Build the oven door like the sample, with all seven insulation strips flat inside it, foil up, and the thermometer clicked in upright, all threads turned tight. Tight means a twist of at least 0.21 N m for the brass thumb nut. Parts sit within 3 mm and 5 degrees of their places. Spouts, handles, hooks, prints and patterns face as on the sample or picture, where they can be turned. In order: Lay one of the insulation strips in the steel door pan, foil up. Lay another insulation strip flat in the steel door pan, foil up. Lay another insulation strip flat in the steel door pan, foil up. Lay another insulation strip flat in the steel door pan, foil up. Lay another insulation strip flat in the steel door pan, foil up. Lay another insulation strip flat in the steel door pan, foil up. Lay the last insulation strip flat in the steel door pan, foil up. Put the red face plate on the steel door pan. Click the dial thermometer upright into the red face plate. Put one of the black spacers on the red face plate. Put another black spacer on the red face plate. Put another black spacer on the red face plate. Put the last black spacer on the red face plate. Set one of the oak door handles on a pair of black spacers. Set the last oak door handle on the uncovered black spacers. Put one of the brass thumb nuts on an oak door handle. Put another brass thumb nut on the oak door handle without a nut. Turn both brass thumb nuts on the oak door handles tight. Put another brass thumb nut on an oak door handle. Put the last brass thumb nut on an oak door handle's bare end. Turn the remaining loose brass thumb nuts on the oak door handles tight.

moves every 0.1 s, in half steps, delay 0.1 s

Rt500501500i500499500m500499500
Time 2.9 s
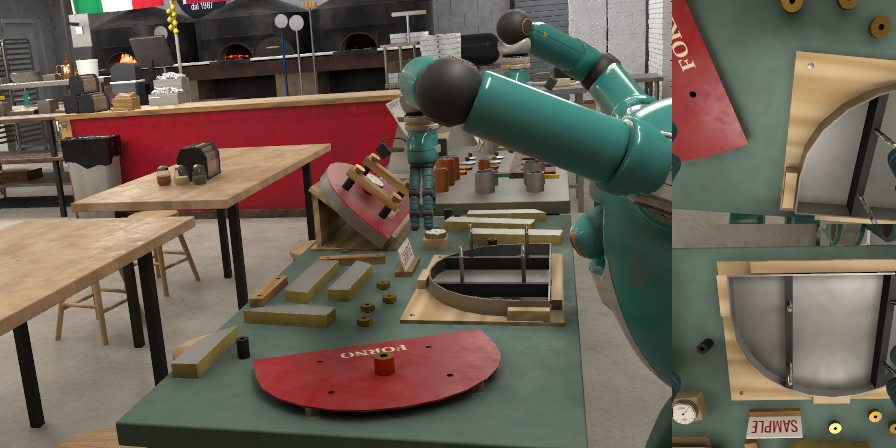C513 R589558673500600500477500403126t500425646i512574647m488574647e646530711 L533578600500600500522500598126t500575645i512426647m488426647e535520525

R495498505t500509500i500491500m500491500
R489494512t500512500i500488500m500488500
R476488523t500511500i500489500m500489500
R462482539t500508499i500490499m500490499
R454476547t500506500i500489500m500489500
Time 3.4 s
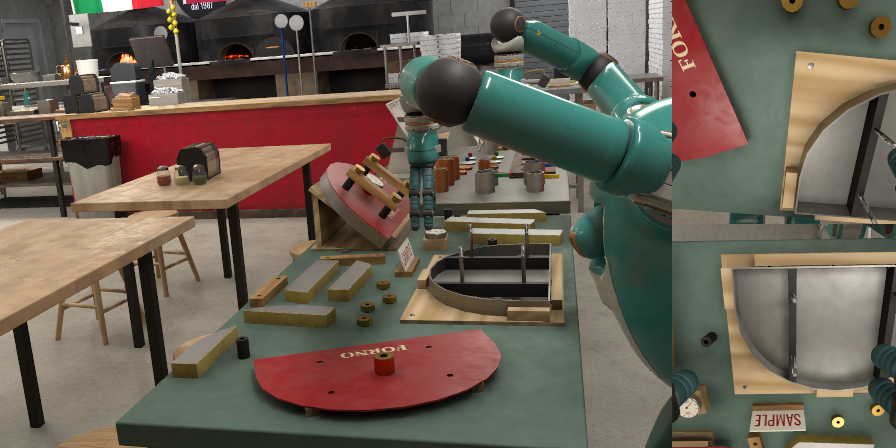C513 R586556677500600500477500403106t500438646i512561647m488561647e645530711 L533578600500600500522500598126t500575645i512426647m488426647e535520525

R452474551t500506500i500489500m500489500
R460480540t500506500i500488500m500488500
R473488527t500507500i500496500m500496500
R486492515t500508500i500496500m500496500
Rt500508500i500497500m500497500
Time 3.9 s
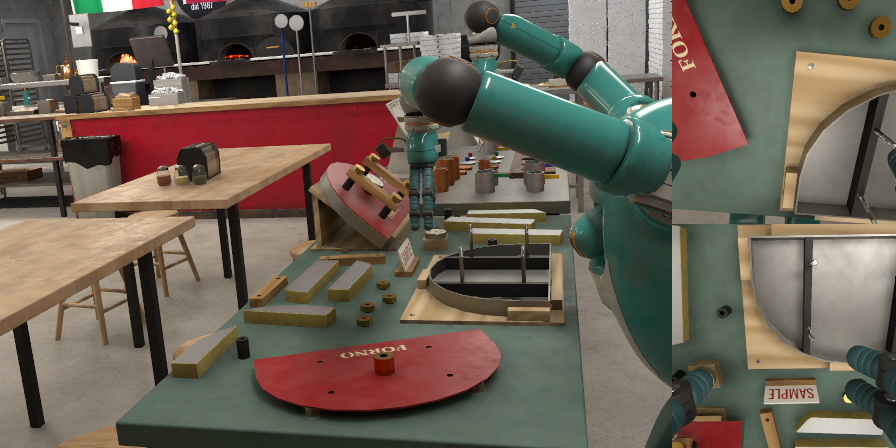C513 R576551687500600499477499403082t500447646i512547647m488547647e638528710 L532578600500600500522500598126t500575645i512426647m488426647e535520525

R500500500502500500500t500501500i500495500m500495500
Rt500515499i500484498m500484498
Rt500503500i500499500m500499500
hold
B500499505
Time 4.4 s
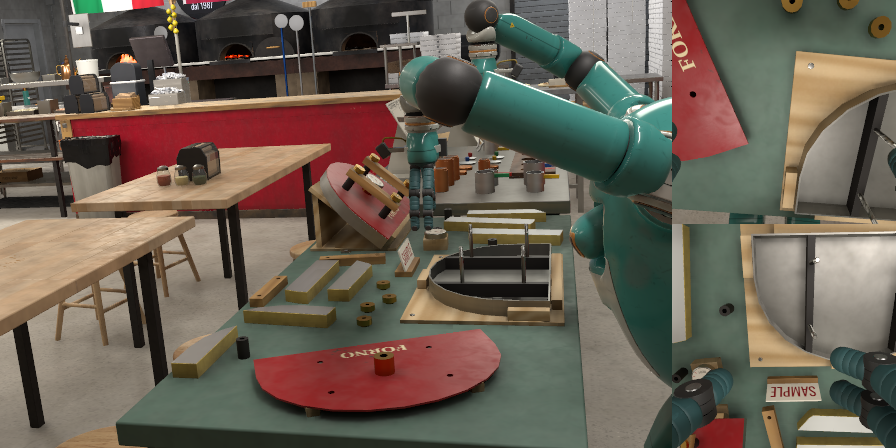C513 R575551687500600500477500403063t500458646i512538646m488538646e637528710 L532578600500600500522500598126t500575645i512426647m488426647e535520525

B501496517
B503493533
B505490547
B506487558
B506486566
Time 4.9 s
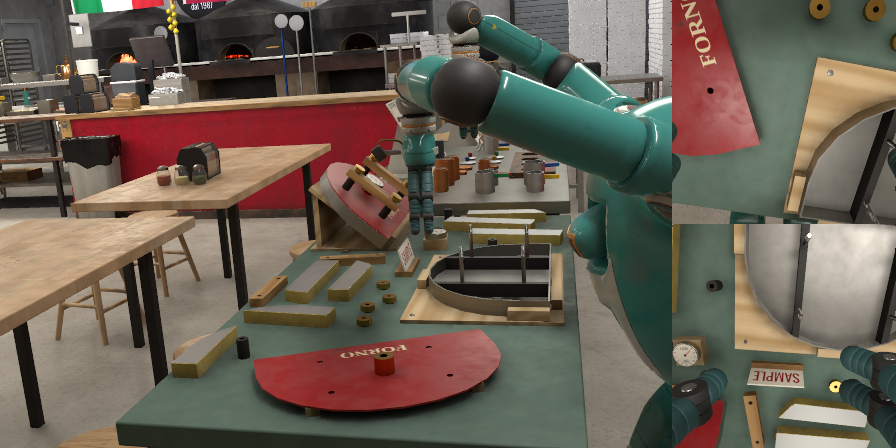C513 R560551682500600500490500400071t500455646i512543647m488543647e618528713 L529578590500600500509500600126t500575645i512426647m488426647e542520516

B506485569
B506486567
B506487562
B505489552
B504492538
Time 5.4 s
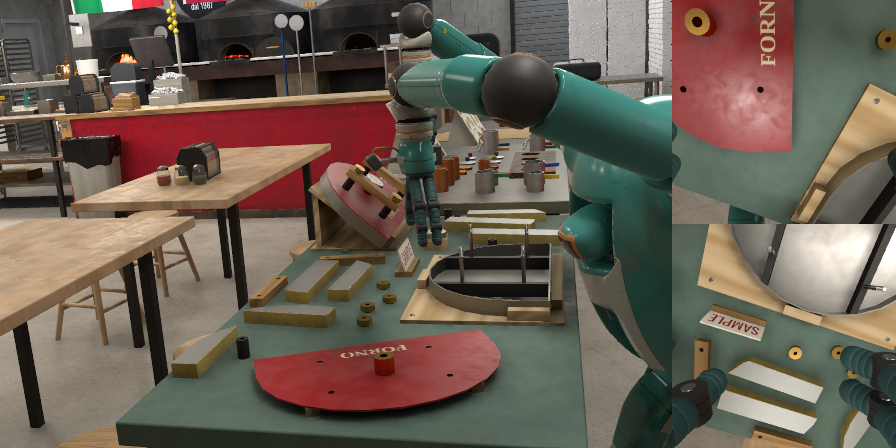C513 R536551669500600500512500401071t500455646i512543647m488543647e589528712 L526578573500600500486500599126t500575645i512426647m488426647e554520504

R502500500500500502500 B502496522
hold
hold
hold
hold
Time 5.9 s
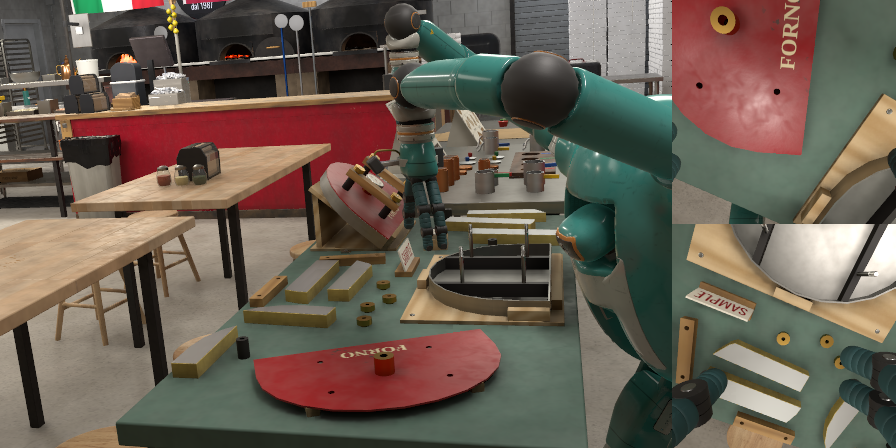C513 R531551665499600500518500402071t500455646i512543647m488543647e578528711 L526578568500600500481500598126t500575645i512426647m488426647e559520500

hold
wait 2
R500500502
R497500505
R496500509
R495500511500500502500
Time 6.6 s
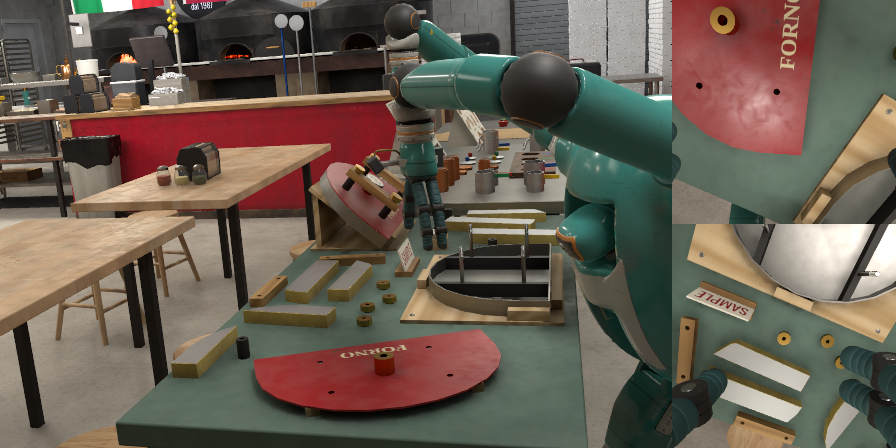C513 R531551666499600500518500402071t500455646i512543647m488543647e579528711 L526578568500600500481500598126t500575645i512426647m488426647e559520500

R493500513498498502500
R493500515498498502500
R492502517
R492502519500498502500
R489504522497498503500
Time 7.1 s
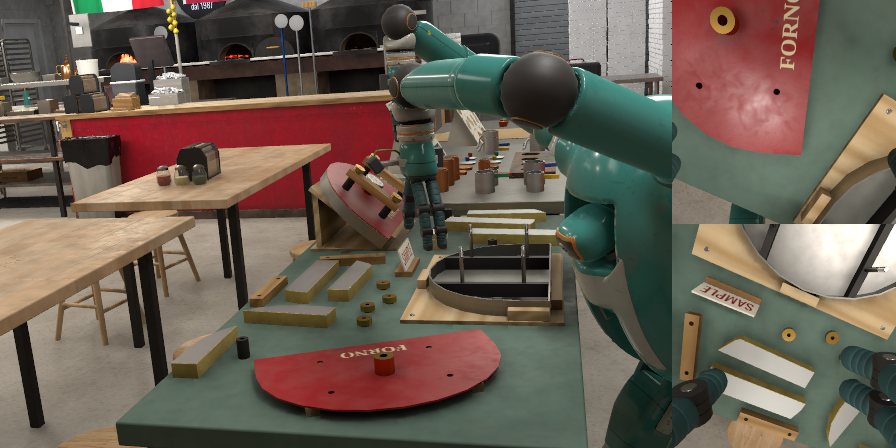C513 R529551669498600499519499402071t500455646i512543647m488543647e580529712 L526578568500600500481500598126t500575645i512426647m488426647e559520500

R488504526497498503500
R487506528498498502500
R487508528496498501500
R487510530495498503500e508512510
R487510532495496503500e508516512
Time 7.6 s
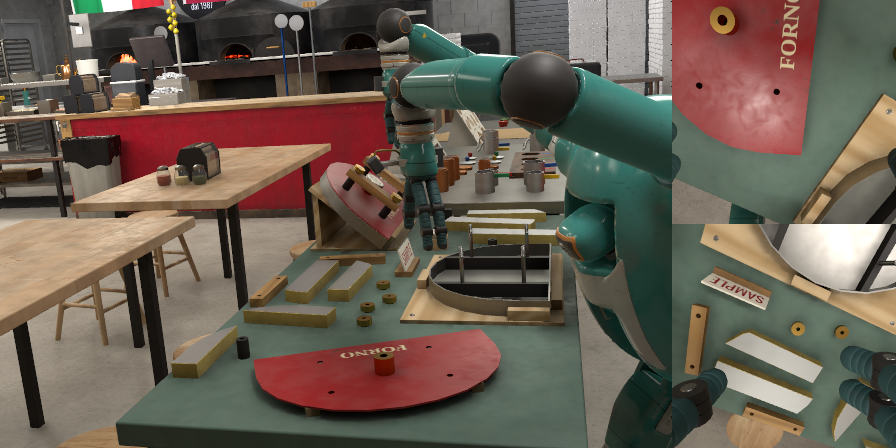C513 R526553676496600496521496402071t500455646i512543647m488543647e583530714 L526578568500600500481500598126t500575645i512426647m488426647e559520500

R484512533495494503500e504516511
R482514533495494503500e506518512
R480524534493494503500e504522511
R480526534493494503500e502524509
R480528532493494503500e500524508
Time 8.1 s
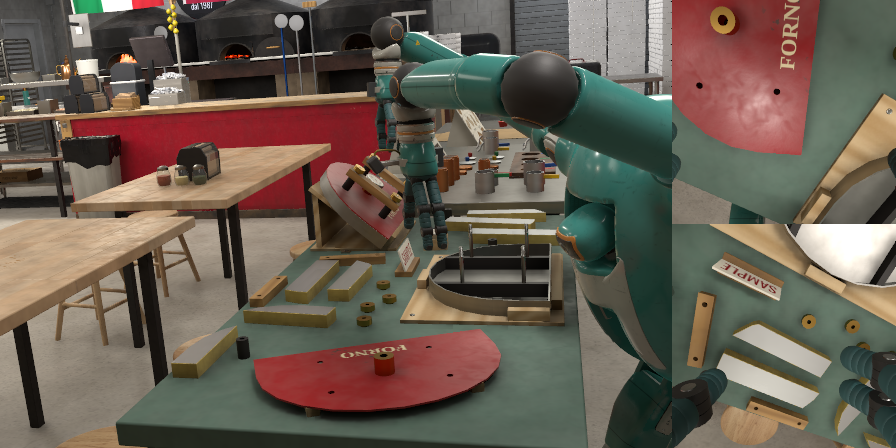C513 R521557686494599489526491404071t500455646i512543647m488543647e585536717 L526578568500600500481500598126t500575645i512426647m488426647e559520500

R479530530494492501500e496528507
R478530526491490502500e493524505
R476536523493488503500e491528504
R475540521494488501500e487532503
R470538514493486503500e482526500
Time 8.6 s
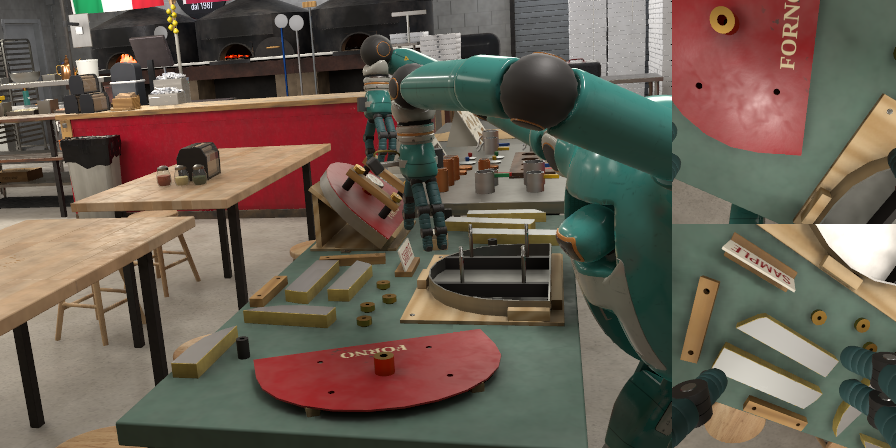C513 R515566693494598482535485407071t500455646i512543647m488543647e583543718 L526578568501600500481500598126t500575645i512426647m488426647e559520500

R469542509494486501500e480526498
R470544505494484501500e478528497
R467542501495482503500e470530495
R466542494496482501500e469528493
R465542490498480502500e468520489 Le500500500
